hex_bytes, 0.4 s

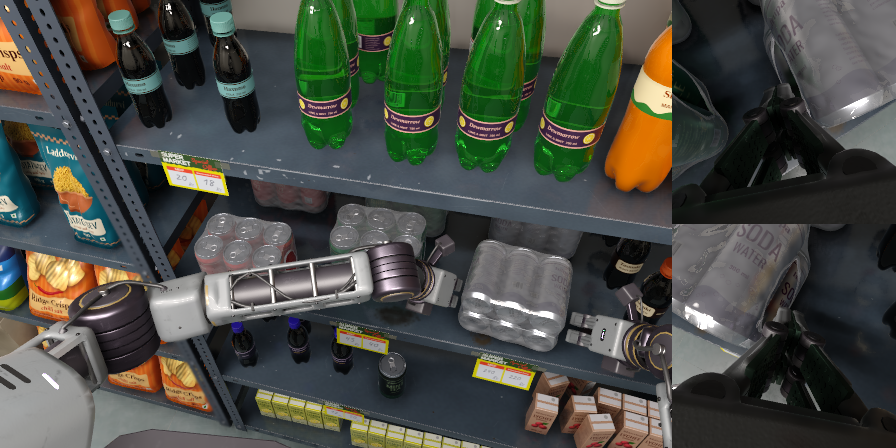R 360 830 493, -21 74 64, 93 36 -11, 0. L 156 827 576, 49 78 38, 81 -25 -53, 0. Camera 1658, -5 74 67, 100 6 0

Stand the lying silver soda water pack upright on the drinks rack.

96580890B800800800FFF97082591B800800800FFF
